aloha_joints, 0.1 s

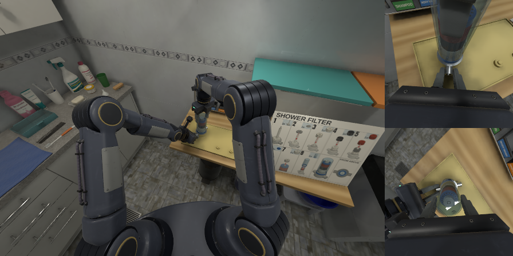R joints -30 47 -30 71 2 68 158, 567 -127 141, 0 0 -100, 49 -87 0, 58. L joints -16 55 6 100 -32 -3 -7, 536 -86 27, 41 -55 -73, -80 -60 0, 21. Torso joints 520. Base. Camera 50 -9 680, 64 -8 -76, -12 -99 0
[-0.278, 0.953, 0.112, 1.745, -0.557, -0.055, -0.124, 0.19, -0.518, 0.824, -0.516, 1.241, 0.026, 1.193, 2.764, 0.53, 0.520, 0.000, 0.000, 0.000]

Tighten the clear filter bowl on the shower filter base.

[-0.278, 0.952, 0.110, 1.747, -0.556, -0.059, -0.123, 0.00, -0.539, 0.835, -0.557, 1.241, 0.061, 1.193, 2.919, 0.62, 0.520, 0.000, 0.000, 0.000]
